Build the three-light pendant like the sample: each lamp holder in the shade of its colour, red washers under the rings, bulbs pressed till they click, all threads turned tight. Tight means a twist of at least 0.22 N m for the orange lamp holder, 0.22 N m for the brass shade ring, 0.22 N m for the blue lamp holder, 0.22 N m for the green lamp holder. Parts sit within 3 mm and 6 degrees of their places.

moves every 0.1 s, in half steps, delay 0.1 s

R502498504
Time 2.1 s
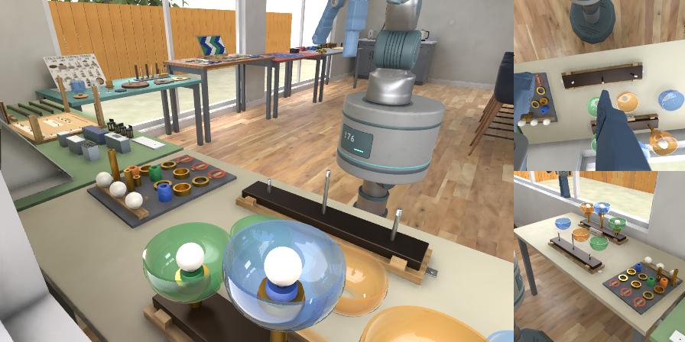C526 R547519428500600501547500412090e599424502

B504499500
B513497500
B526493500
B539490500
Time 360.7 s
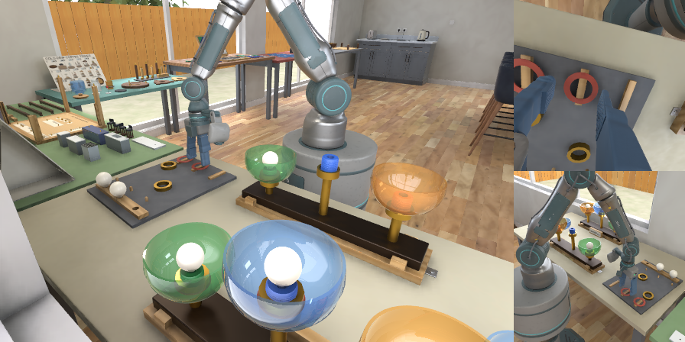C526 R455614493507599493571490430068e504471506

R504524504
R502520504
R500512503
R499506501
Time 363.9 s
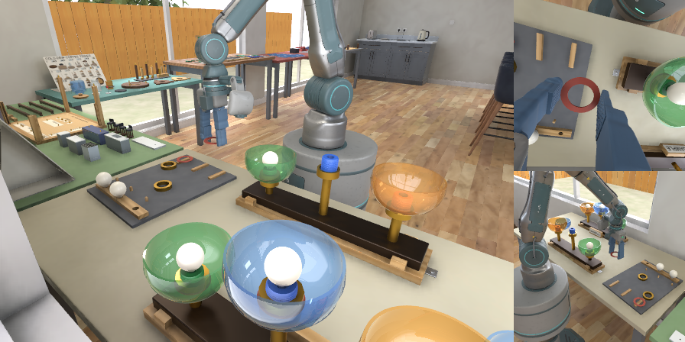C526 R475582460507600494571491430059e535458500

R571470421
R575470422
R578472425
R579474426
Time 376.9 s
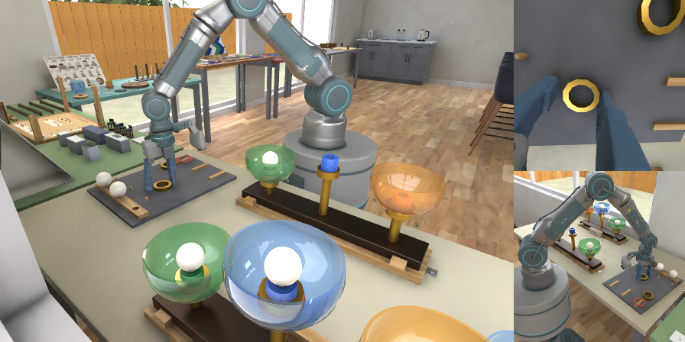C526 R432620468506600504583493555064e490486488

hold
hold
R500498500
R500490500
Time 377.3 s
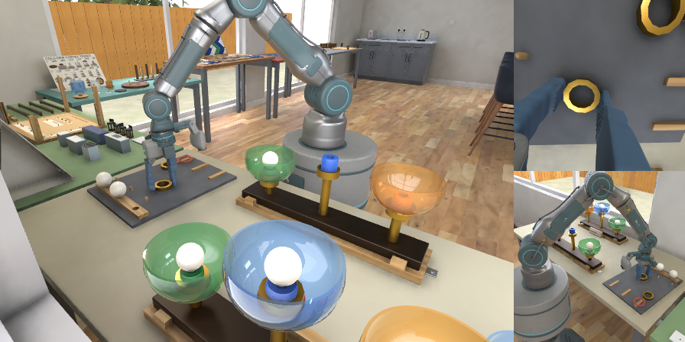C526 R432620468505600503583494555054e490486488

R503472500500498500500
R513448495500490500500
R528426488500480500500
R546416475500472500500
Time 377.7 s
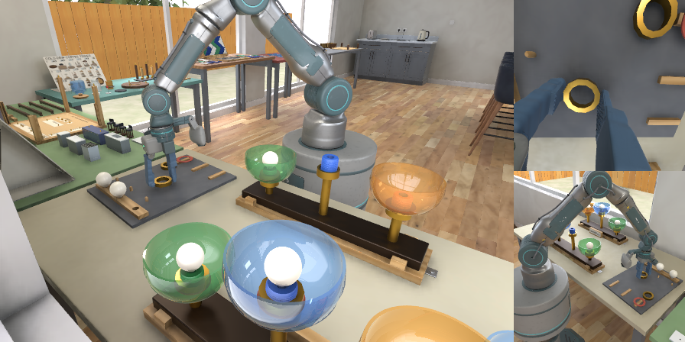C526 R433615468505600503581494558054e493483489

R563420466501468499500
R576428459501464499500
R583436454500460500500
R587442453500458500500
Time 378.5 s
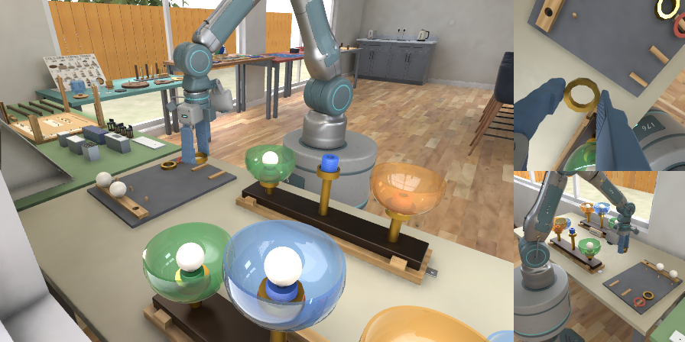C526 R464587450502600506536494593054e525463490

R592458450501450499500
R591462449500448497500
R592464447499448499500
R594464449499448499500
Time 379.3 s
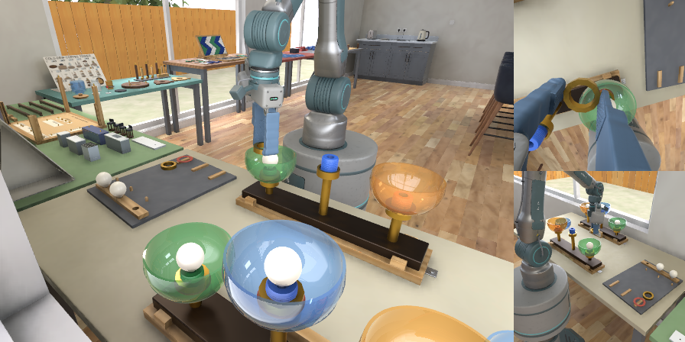C526 R504570428496600506461493592054e548457494

R595466447499450499500
R595470447499450499500
R595472447499452499500
R595474447500454497500
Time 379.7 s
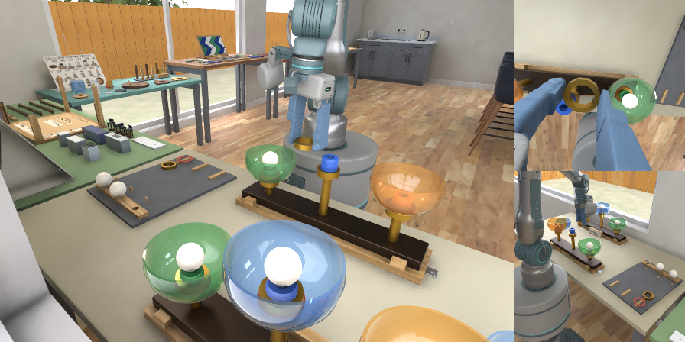C526 R524564417494600505429492570054e554456495

R598478447500454497500
R599482446498456496500
R598486444497458497500
R596496446499462499500
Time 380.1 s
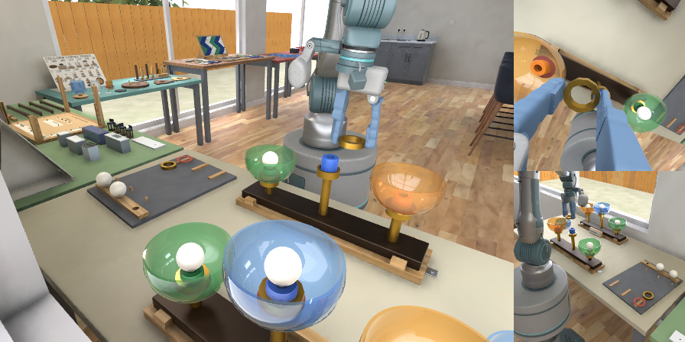C526 R545559405493600503410493542054e558457490

R596510446499464499500
R583532454500468497500
R559560468500472497500
R534576482499482499500
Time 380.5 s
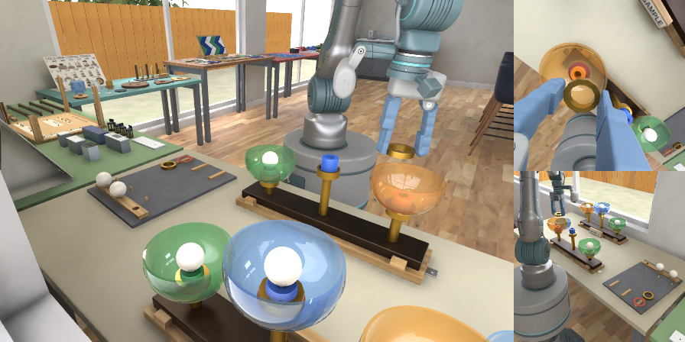C526 R565562394493600502402493516054e562460481

R514574494
R503558500
R499538501499500499500
R500520500
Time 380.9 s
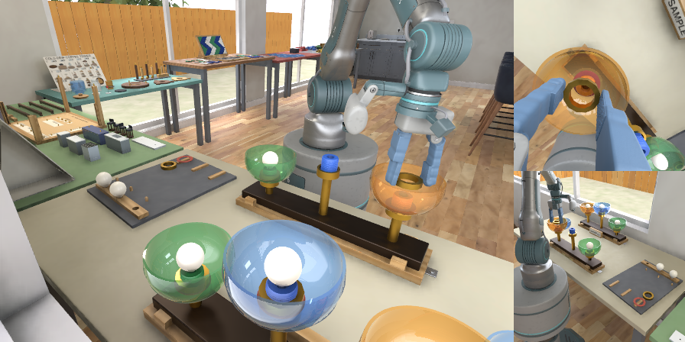C526 R569577392493600501401493508054e564463472

R501510501
hold
R502500504
hold
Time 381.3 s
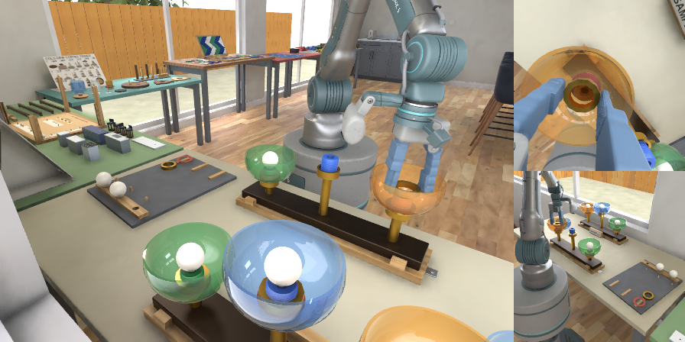C526 R569581391494600501401494508054e564464471

hold
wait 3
R499496504
hold
hold
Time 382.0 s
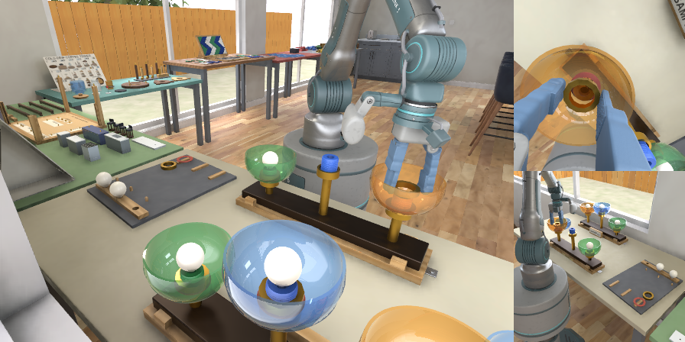C526 R569581392494600501401494508054e564464471

hold
R501498501
R500502500
R500504500
R499506501
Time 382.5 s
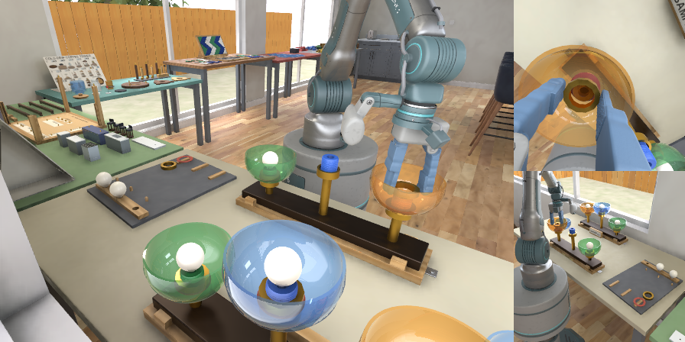C526 R568581392494600501401494508054e564464470

R500508503
R500508503
R501508501
R501506501
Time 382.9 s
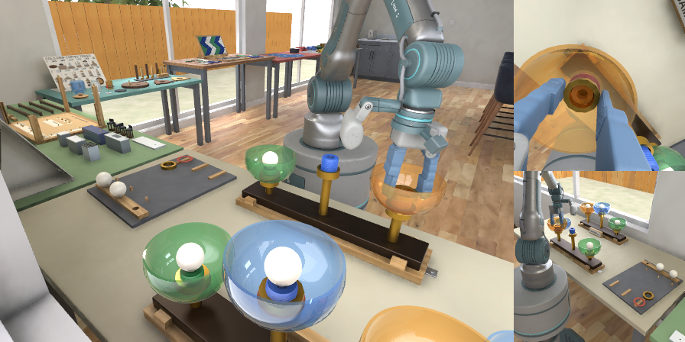C526 R568583391494600501401494508054e564464469

R502506504
R502508504
R500508503
R501508501
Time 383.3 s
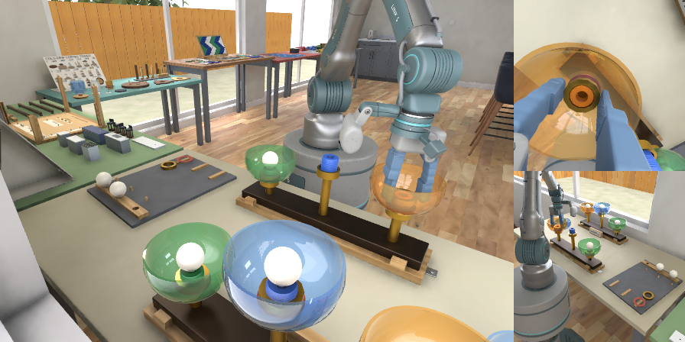C526 R568586391494600501401494508054e565465468

R500506503
hold
R501498501
R500498503
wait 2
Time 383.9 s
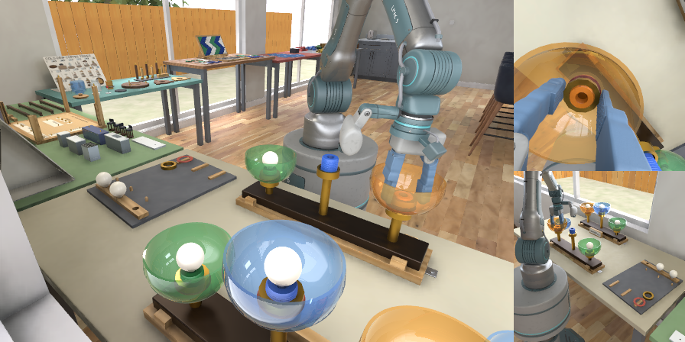C526 R568586391494600501401494508054e565465468

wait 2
R500498508500524500500
R502498516500552500500
R508498521500580500500
R512498525500598500500
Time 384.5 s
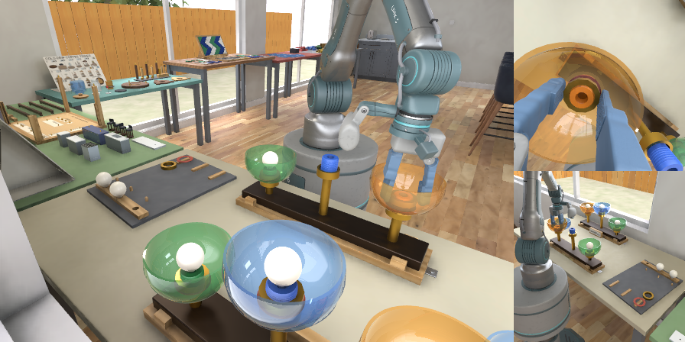C526 R569586393494600502406494534054e565465468

R516498524500606500500
R520498519501606499500
R524498515501606496500
R526498511501606496500
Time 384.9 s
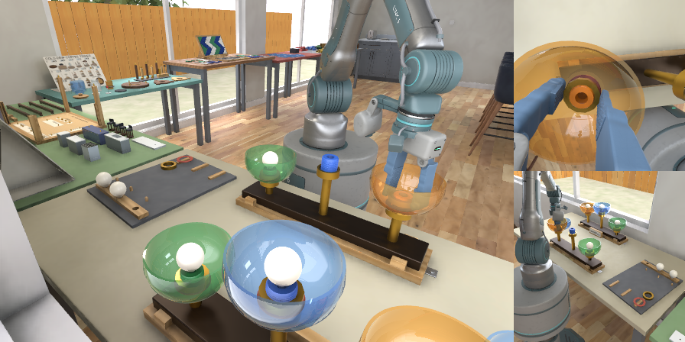C526 R572586397496600506459493591054e565464469

R528498505500608497500
R528498499500608497500
R527498495500606497500
R525498491500606497500
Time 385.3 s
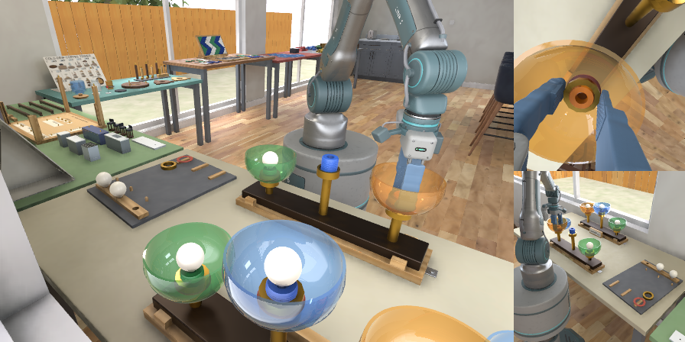C526 R578586398502600506538493592054e566465469

R522498485500608497500
R518498481500608497500
R514498480500606497500
R508498477497606497500
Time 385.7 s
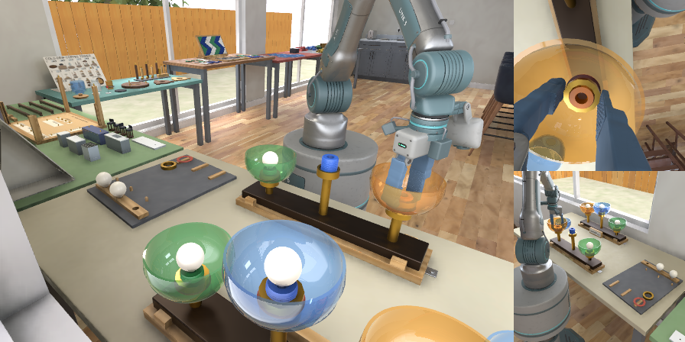C526 R582587394505600503593494535054e567465468

R504498476497608497500
R498498476500608497500
R492498479500608497500
R488498480499608499500
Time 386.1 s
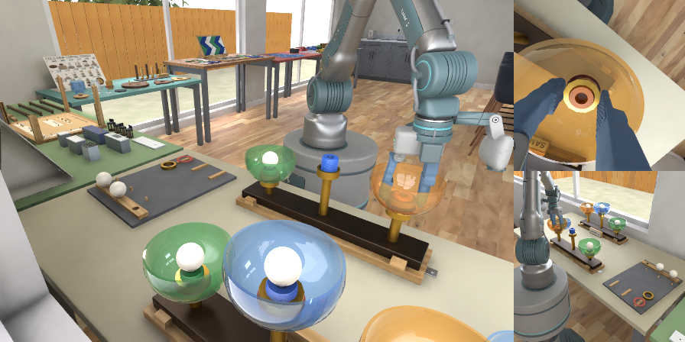C526 R582587388506600499590494456054e567466466

R483498483497608500500
R479498488497608500500
R477498492497608500500
R474498498497608500500
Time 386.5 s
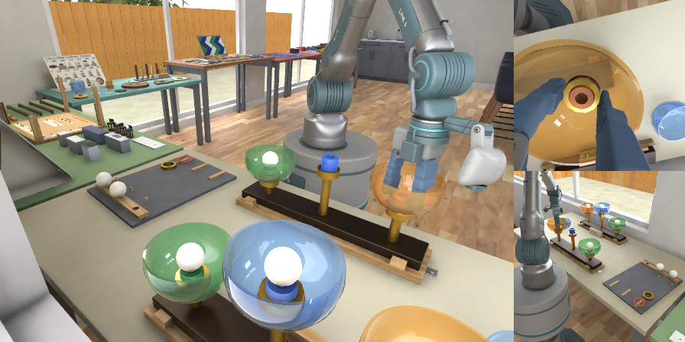C526 R578587384503600495530494405054e566467465

R475498503499608501500
R476498508500608500500
R476498513500608500500
R481498517501604501500
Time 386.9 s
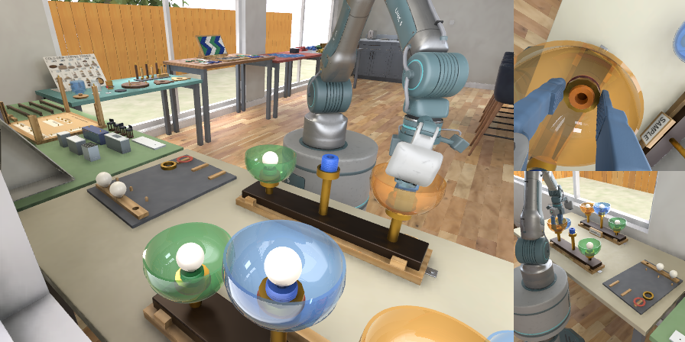C526 R572587385498600495451494413054e565467465

R486498517501586501500
R492498514501564501500
R496498510500536500500
R500498506500512500500
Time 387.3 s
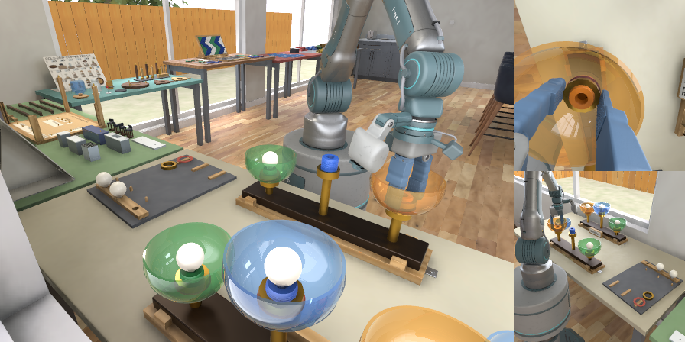C526 R569587388495600497411494454054e565466466

hold
hold
R500498503500502503510
R500498503500502503507
hold
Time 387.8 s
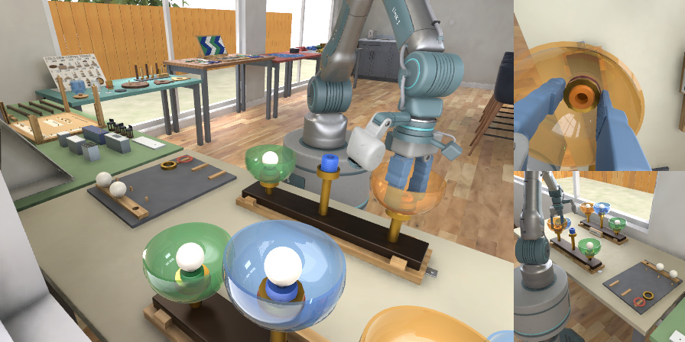C526 R569587388494600497410494457054e565466466

hold
hold
R500494503500498500500
R500492500500484500500
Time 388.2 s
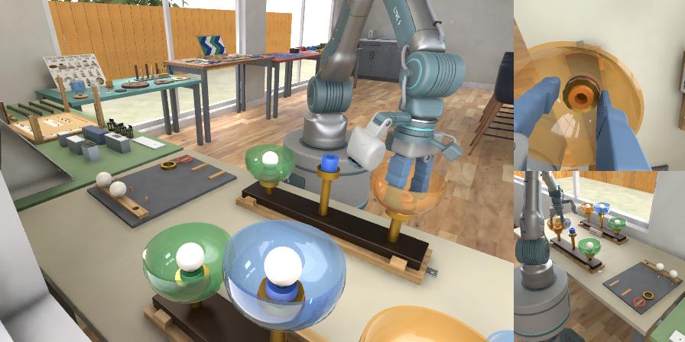C526 R569587388494600497410493457061e565466466

R503490494500460500500
R510492487500432500500
R518496484500408500500
R524498487500394500500
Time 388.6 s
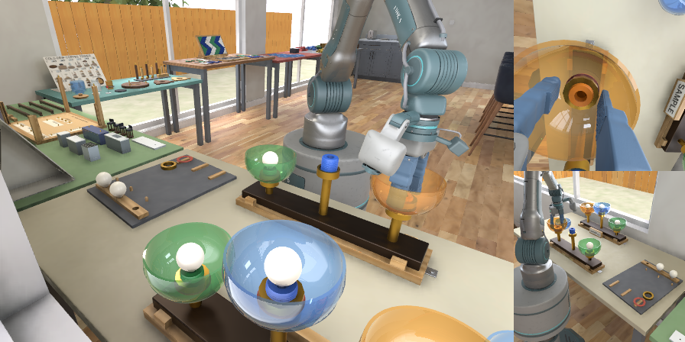C526 R570586385495600496433494426061e565466466

R527496492500388500500
R530496498497388500500
R530498504499388499500
R528496508500388500500
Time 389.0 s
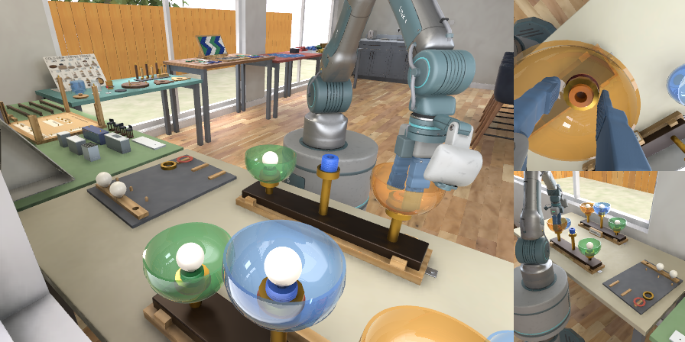C526 R576586384500600494510494401061e566466466

R527496512500388500500
R524498521500388500500
R519498526500388500500
R513498529500388500500
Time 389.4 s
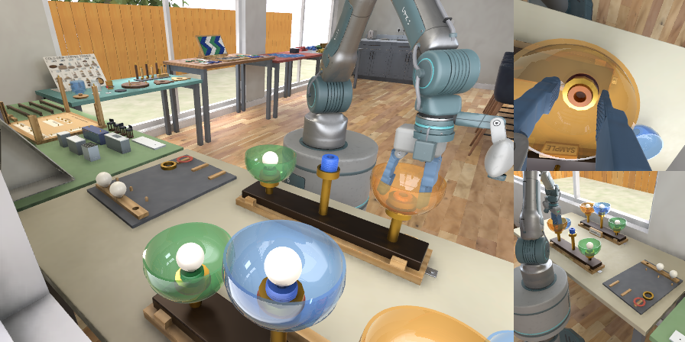C526 R582586387505600496581494442061e567466466

R509498531500388500500
R503498531500388500500
R496496530500388500500
R488498530501388501500
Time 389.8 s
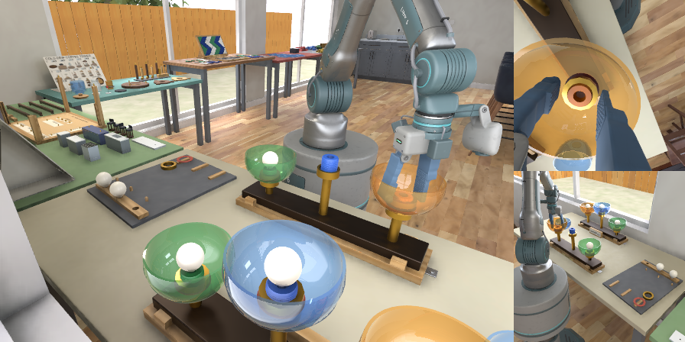C526 R583586393506600501597494523061e567465468

R484498529501388501500
R481498523501390501500
R478498517501390501500
R473500513501388501500
